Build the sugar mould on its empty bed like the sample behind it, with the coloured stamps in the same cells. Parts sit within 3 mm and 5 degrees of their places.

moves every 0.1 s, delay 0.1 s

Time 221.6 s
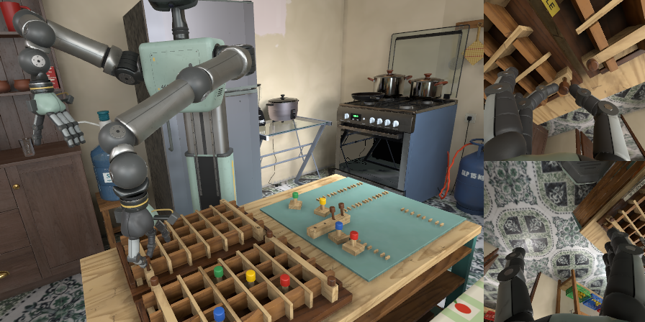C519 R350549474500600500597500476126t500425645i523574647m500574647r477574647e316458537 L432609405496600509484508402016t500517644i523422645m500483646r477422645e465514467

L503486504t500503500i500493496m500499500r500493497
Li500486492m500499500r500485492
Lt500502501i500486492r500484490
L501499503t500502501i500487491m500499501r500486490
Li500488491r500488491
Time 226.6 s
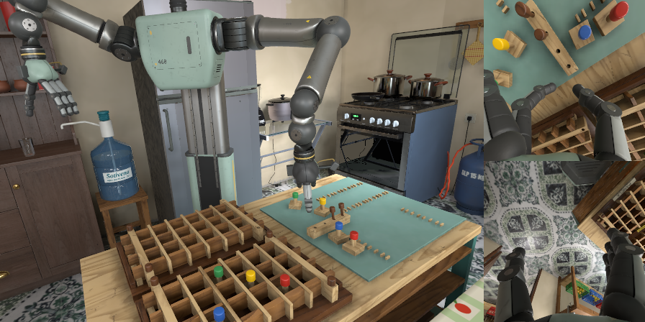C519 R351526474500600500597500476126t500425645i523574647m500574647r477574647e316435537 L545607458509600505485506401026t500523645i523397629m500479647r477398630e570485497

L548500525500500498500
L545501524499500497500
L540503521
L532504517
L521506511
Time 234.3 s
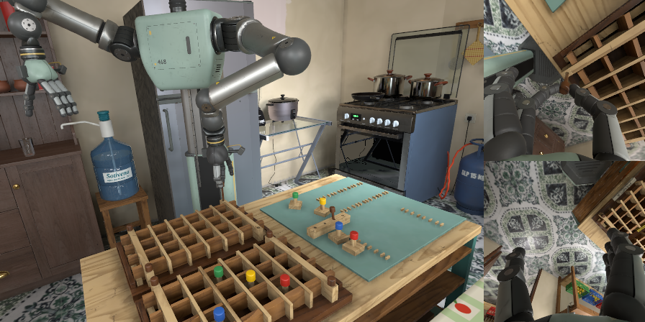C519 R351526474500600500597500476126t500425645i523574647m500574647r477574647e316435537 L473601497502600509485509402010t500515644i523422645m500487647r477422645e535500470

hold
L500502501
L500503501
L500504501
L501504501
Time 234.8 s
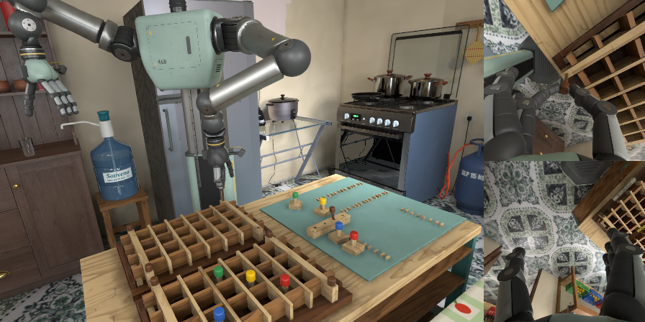C519 R351526474500600500597500476126t500425645i523574647m500574647r477574647e316435537 L473603497502600509485509402010t500515644i523422645m500487647r477422645e535500471

L501505501
L501505501
L501505501
L500505501
L500505501
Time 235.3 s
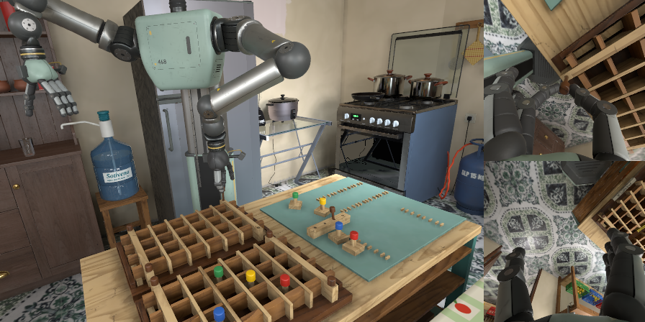C519 R351526474500600500597500476126t500425645i523574647m500574647r477574647e316435537 L473606497502600509485509402010t500515644i523422645m500487647r477422645e535502471

L501505501
L501505501
L500505501
L500505501
L500505501
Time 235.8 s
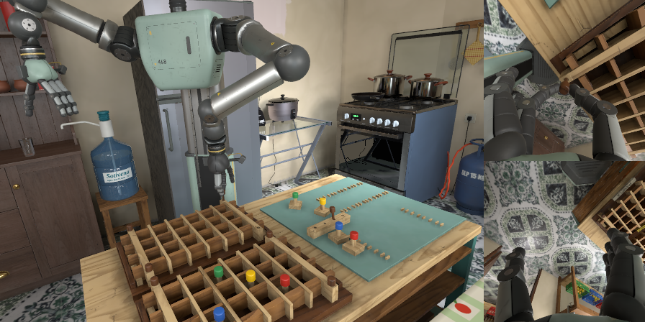C519 R351526474500600500597500476126t500425645i523574647m500574647r477574647e316435537 L473609497502600509485509402010t500515644i523422645m500487647r477422645e534504472

L500505501
L501505501
L501505501
L501505501
L500505501
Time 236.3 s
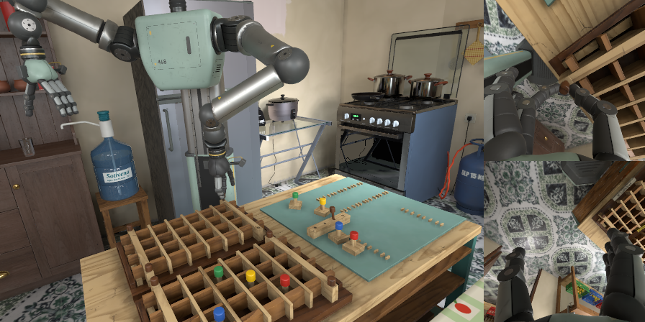C519 R351526474500600500597500476126t500425645i523574647m500574647r477574647e316435537 L473612497502600509485509402010t500515644i523422645m500487647r477422645e534506472

L500505501
L501505501
L501504501
L501502501
hold
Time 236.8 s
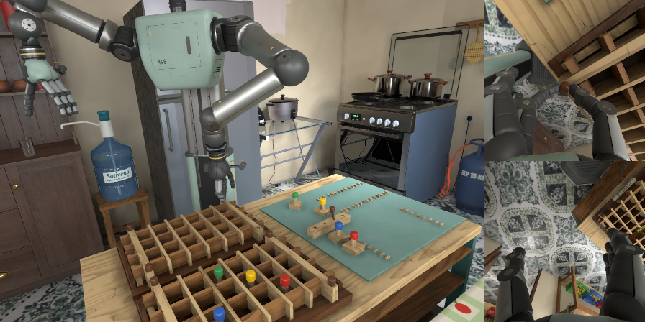C519 R351526474500600500597500476126t500425645i523574647m500574647r477574647e316435537 L473615497502600509485509402010t500515644i523422645m500487647r477422645e534507473

hold
Lt500482492m500529484
L500499501t500493497m500512495
L500497501t500501500m500500501
L500496501m500499500e498495497
L501491500t500501500
L502486499m500500499
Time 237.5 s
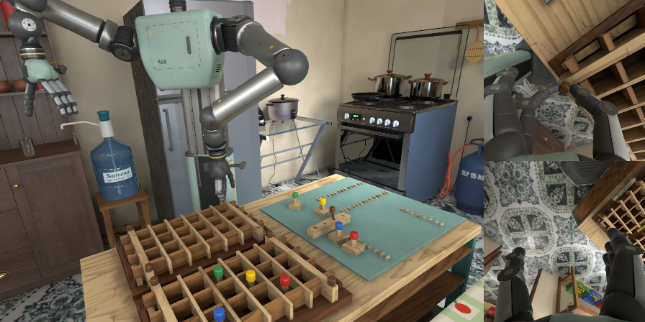C519 R351526474500600500597500476126t500425645i523574647m500574647r477574647e316435537 L473614497502600509485509402014t500517645i523422645m500485648r477422645e534506472

L509478497t500502500m500499499
L518473494t500507500i500493497m500493499r500493497
L532479489500498499500i500484491r500485491
L544490486499496498500t500504500i500483491m500495500r500484490
L552496484499495498500i500485490r500485490
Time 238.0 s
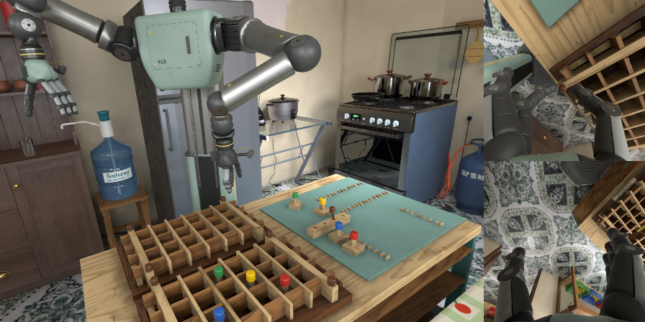C519 R350526474500600500597500476126t500425645i523574647m500574647r477574647e316435537 L483603493503600508487509401025t500522645i523413640m500479646r477413641e543498475

L554499483499495498500i500489492r500488492
L553500483498495498500i500492494r500492494e535483530
L552500484498496498500r500495496
L551499483499496498500i500498498m500501500
L552499483499496498500i500498498
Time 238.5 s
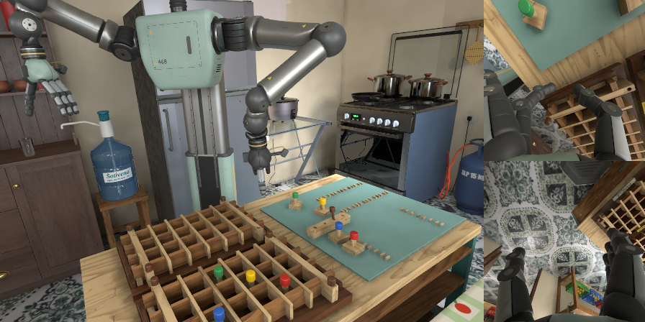C519 R351526474500600500597500476126t500425645i523574647m500574647r477574647e316435537 L512603484505600506496506400027t500523645i523399631m500478647r477398630e565489492

L552499483498496498500
L553499483498496498500i500497497
L551499484499496498500
L551500484499495497500
L550502484498494497500
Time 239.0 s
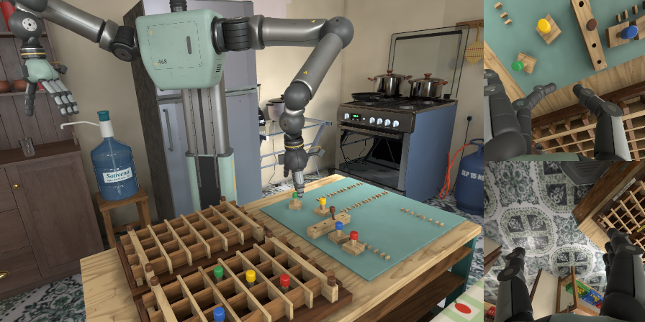C519 R351526474500600500597500476126t500425645i523574647m500574647r477574647e316435537 L541603474508600505504504400026t500523645i523400631m500479647r477397629e576484508

L548505484498494497500
L541509487
L532513491499499499500
L518513495
L507511499
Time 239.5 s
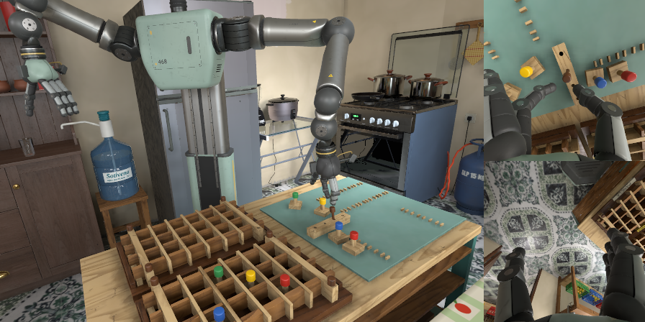C519 R351526474500600500597500476126t500425645i523574647m500574647r477574647e316435537 L563609466511599503511502401026t500523645i523400631m500479647r477397629e578484512

L501505501
hold
hold
hold
hold
hold
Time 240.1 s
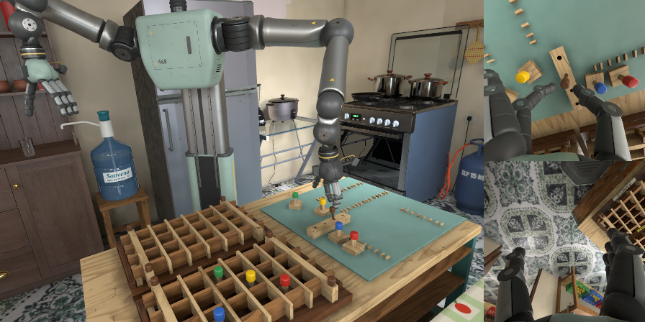C519 R351526474500600500597500476126t500425645i523574647m500574647r477574647e316435537 L564611466511599503511502401026t500523645i523400631m500479647r477397629e577485511

hold
L498499501
hold
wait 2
L500504501
L500510501
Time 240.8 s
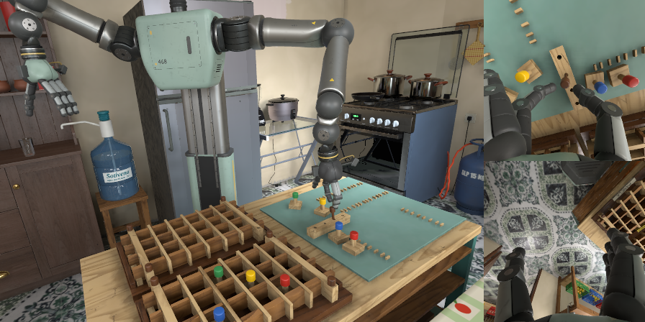C519 R351526474500600500597500476126t500425645i523574647m500574647r477574647e316435537 L563611466511599503511502401026t500523645i523400631m500479647r477397629e577485510

L500511501e495503490
L499508501e495501490
L499504501e497501494
L500502502500499500500
hold
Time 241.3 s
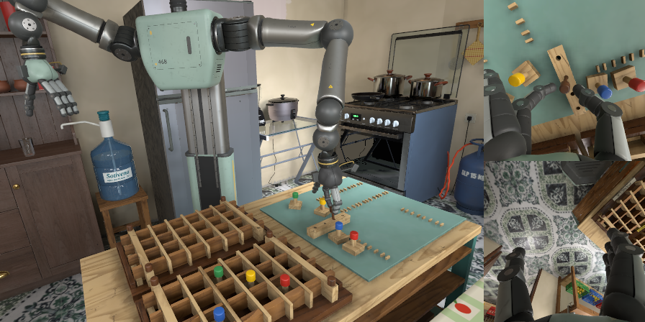C519 R351526473500600500597500476126t500425645i523574647m500574647r477574647e316435537 L563616466511599503511502401026t500523645i523400631m500479647r477397629e575486507

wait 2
Lt500498500i500498498m500502500
Lt500495500m500505500
hold
Lt500495500m500505500
Lt500495500i500497497m500505500
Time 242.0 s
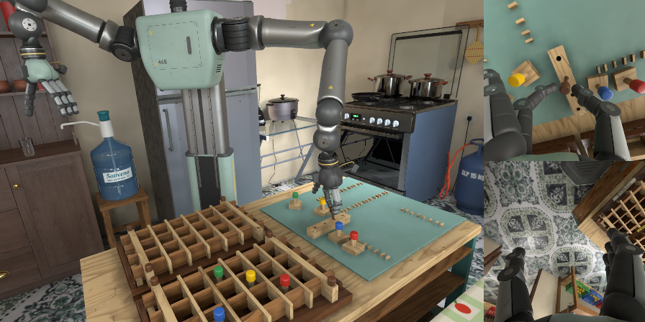C519 R351526474500600500597500476126t500425645i523574647m500574647r477574647e316435537 L563616466511599503511502401019t500520645i523401632m500483647r477397629e575486507

Lt500495500m500505500
Lt500499500m500501500
Lt500492496i500498498m500513494r500502501
Lt500484492i500501501m500526486r500504504
Lt500478489i500504503m500533481r500506505
L499498501i500506504r500506505
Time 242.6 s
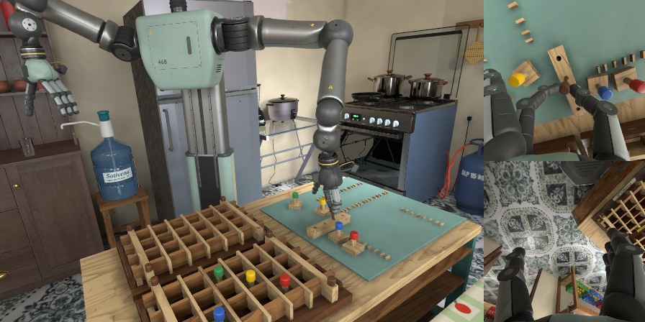C519 R351526474500600500597500476126t500425645i523574647m500574647r477574647e316435537 L563616466511599503511502401012t500516644i523402633m500487646r477399631e575486507

L499493502i500506505r500506505
L499484502i500507505r500506505
L499471502i500507504r500507505
L496461501
L487461498i500504502
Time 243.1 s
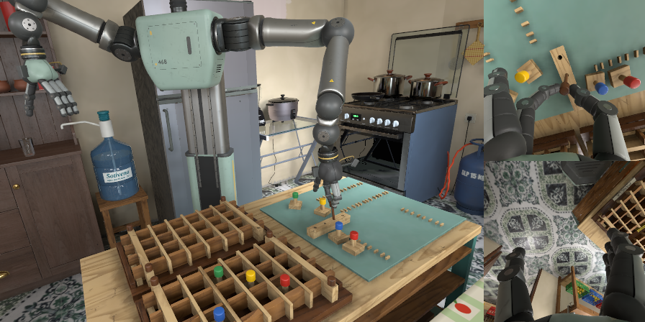C519 R351526473500600500597500476126t500425645i523574647m500574647r477574647e316435537 L563612466511599503511502401010t500515644i523409639m500487646r477406637e578484511

L475469494501500501500i500506503r500504502
L462481488502500503500i500507503r500504502
L452493485502500503500
L448498484501500503500i500505502r500505502
L447499484501500503500
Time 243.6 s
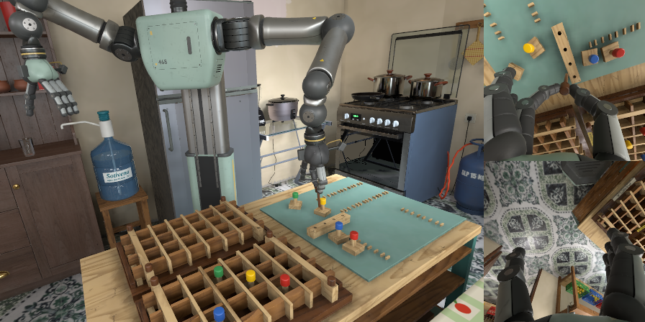C519 R351526474500600500597500476126t500425645i523574647m500574647r477574647e316435537 L548596461508600505511504401010t500515644i523420644m500487646r477415642e576482508

L447499485501500503500t500479490r500505502e476504463
L448499486501500503500r500505502e474503464
L449500485501500504500e473505467
L450501485502500505500e472506469
L455503487501500504500e472507472
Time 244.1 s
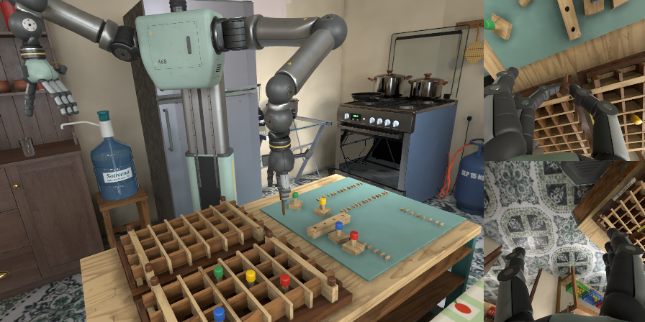C519 R351526474500600500597500476126t500425645i523574647m500574647r477574647e316435537 L519596453502600507511507401010t500515644i523422645m500487646r477422644e564485490

L465505490e476507478
L476506493e481506484
L489507498
L496504500
L500501501
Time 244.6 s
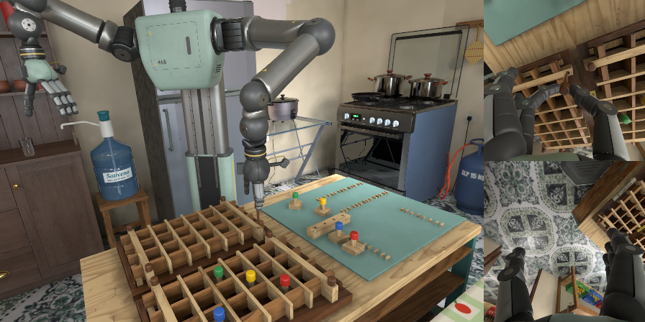C519 R351526474500600500597500476126t500425645i523574647m500574647r477574647e316435537 L503599447499600508511508401010t500515644i523422645m500487646r477422645e553488479

hold
hold
hold
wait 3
L501499501
hold
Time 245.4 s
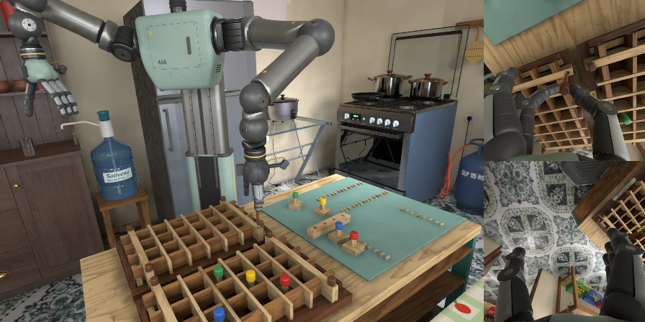C519 R351526474500600500597500476126t500425645i523574647m500574647r477574647e316435537 L502600447498600508510508401010t500515644i523422645m500487646r477422645e553488479

L500499501
hold
L499500501
L500502501500500499500
L500503501
L500503501500500499500
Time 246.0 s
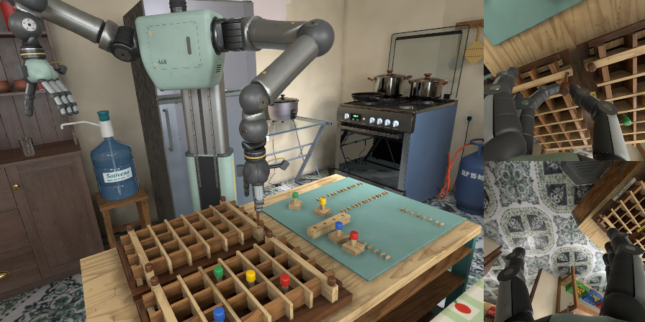C519 R351526474500600500597500476126t500425645i523574647m500574647r477574647e316435537 L503601447499600508511508401010t500515644i523422645m500487646r477422645e553488479

L500503501
L500502501
L500502501
L500502502
L500502502
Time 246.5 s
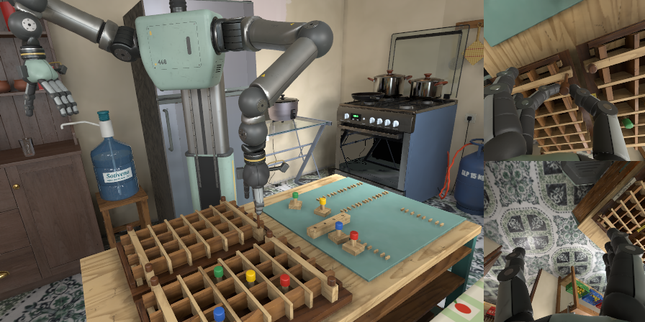C519 R351526474500600500597500476126t500425645i523574647m500574647r477574647e316435537 L503602447500600508511508401010t500515644i523422645m500487646r477422645e552489478

L500502501
L500503501
L500504501
L500505501
L500505501
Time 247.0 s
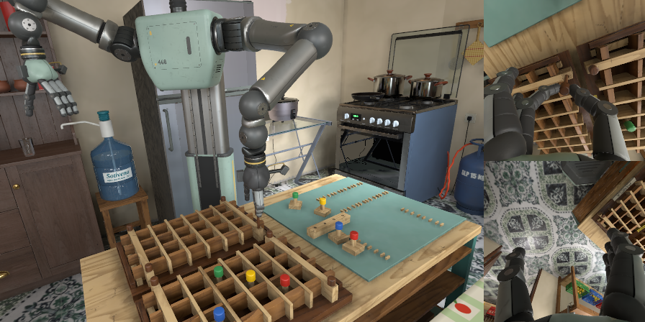C519 R351526474500600500597500476126t500425645i523574647m500574647r477574647e316435537 L503605447500600508511508401010t500515644i523422645m500487646r477422645e551490478

L500505501
L500505501
L500505501
L500504501
L500504501
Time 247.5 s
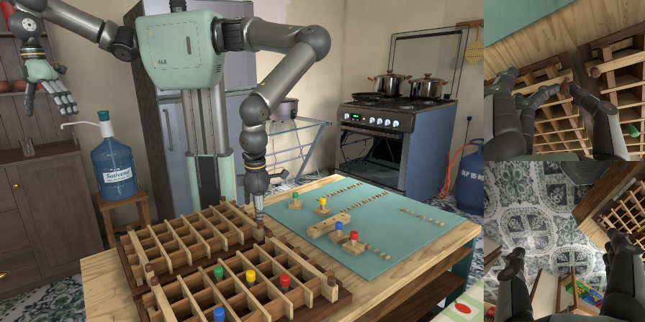C519 R351526474500600500597500476126t500425645i523574647m500574647r477574647e316435537 L503608447500600508511508401010t500515644i523422645m500487646r477422645e550492478

L500505501
L500505501
L500505501
L500505501
L500505502
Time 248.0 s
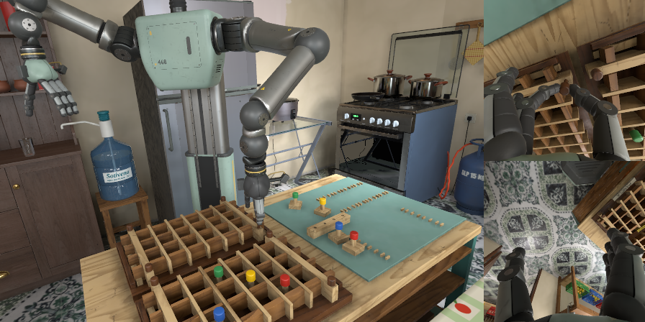C519 R351526474500600500597500476126t500425645i523574647m500574647r477574647e316435537 L503611447500600508511508401010t500515644i523422645m500487646r477422645e549493477

L500504501
L500504501
L500505501
L500505501
L500504502
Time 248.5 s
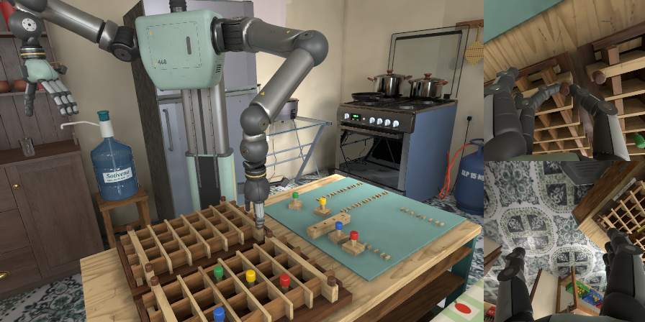C519 R351526474500600500597500476126t500425645i523574647m500574647r477574647e316435537 L503614447500600508511508401010t500515644i523422645m500487646r477422645e548495477

L500503502
hold
L500499501
hold
Lt500483492m500526487
Lt500493497m500510496
L500498501t500501500m500500501
L500497501m500499500
